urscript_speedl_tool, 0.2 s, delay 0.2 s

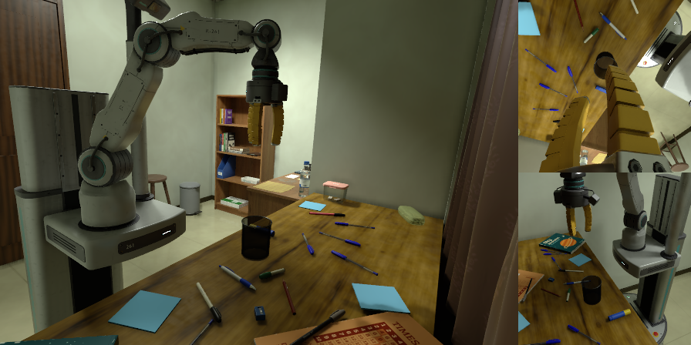R 10 73 704, 0 100 0, -99 0 -16, 47. Camera 403, 1 21 98, 100 -5 0

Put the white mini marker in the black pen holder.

speedl(in_tool([0.073, -0.036, 0.111, 0.01, -0.03, 1.34]), a=5)
rq_move(166)
